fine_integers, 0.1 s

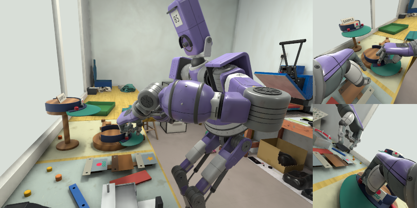R 481 51 57, 48 27 -84, 78 31 55, 0, tips 21 44 80, 18 47 124, 6 43 74, -10 40 66. L 471 163 117, -23 -35 -91, -84 54 0, 12, tips 15 -27 124, 15 -67 126, 6 -43 74, -10 -40 66. Base. Camera 572 756 379, -30 -92 -24, -95 30 4
48064,5064,5743,15340,23201,7386,0,2088,4387,8043,1769,4723,12438,595,4340,7449,-968,3990,6608,47132,16286,11709,13102,-24103,2855,1249,1509,-2745,12426,1476,-6663,12592,637,-4325,7406,-990,-4009,6598,0,0,0

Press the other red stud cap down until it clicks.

48274,5133,5442,15354,23212,7368,0,2084,4433,8032,1753,4825,12502,588,4329,7488,-958,3968,6621,47140,16288,11685,13102,-24101,2854,1303,1521,-2724,12429,1461,-6643,12586,630,-4324,7393,-988,-4009,6608,12,12,2
